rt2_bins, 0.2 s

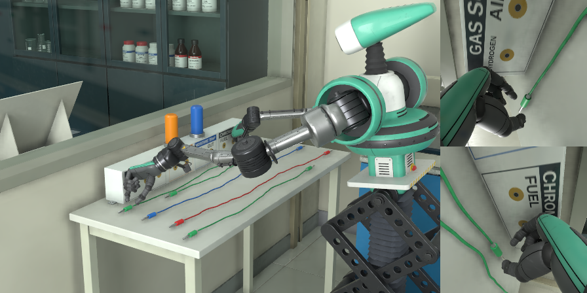R 682 -286 820, -2 -64 -77, 100 -2 0, 15, tips 15 25 125, 15 68 125, 7 43 75, -10 40 66, -21 39 60. L 682 419 817, 3 64 -77, -100 3 -1, 16, tips 15 -25 124, 16 -68 125, 6 -43 74, -10 -40 66, -21 -39 59. Base. Camera -616 1866 1574, 53 -80 -29, -83 -55 0

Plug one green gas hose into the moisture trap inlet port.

0 128 129 119 128 128 128 215 128 128 128 128 128 128 128 128 128 128 128 128 128 128 128 131 131 119 128 128 131 214 128 128 128 128 128 128 128 128 128 128 128 128 128 128 128 128 128 128
